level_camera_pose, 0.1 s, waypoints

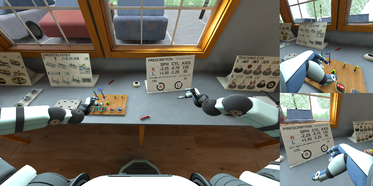R 258 426 367, -52 68 51, 70 0 71, 49, tips 12 -2 105, 12 81 106, 5 37 62, -8 34 56. L -262 497 360, 51 69 52, 71 0 -71, 26, tips 13 -13 104, 12 -66 105, 5 -37 62, -8 -34 55. Base. Head 0 49. Camera 648, 0 75 66, 100 0 0
R564606342448568551570500571049t500500500i500500500m500500500r500500500 L435624340551569552571500429026t500500500i500500500m500500500r500500500 B500500500 E500500

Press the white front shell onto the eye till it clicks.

R564606342448568551570500571050i500501500 L434624340552568551570500429026 B500601500 E497501
